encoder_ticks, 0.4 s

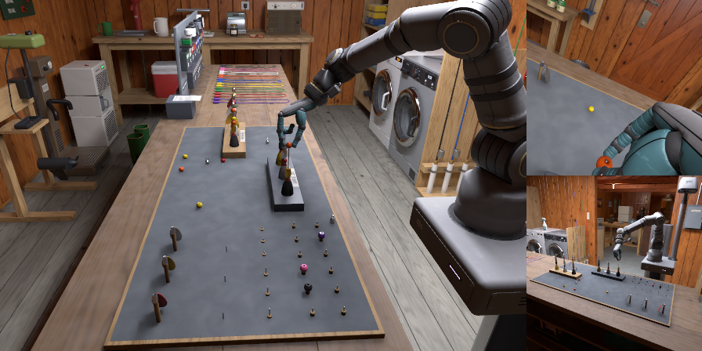R joints -14 27 -66 109 75 57 -67, 457 -211 178, 8 30 -95, 97 -26 0, 4, tips 13 27 105, 13 51 105, 5 37 59. Torso joints 581. Base. Camera 571 638 535, -5 -88 -46, -100 6 0
1892,2352,1297,3288,2899,2699,1285,4,13,27,105,13,51,105,5,37,59,581,0,0,2048

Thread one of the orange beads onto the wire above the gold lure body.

1951,2404,1370,3322,2991,2674,1188,2,13,28,105,13,50,105,5,37,59,581,0,0,2048
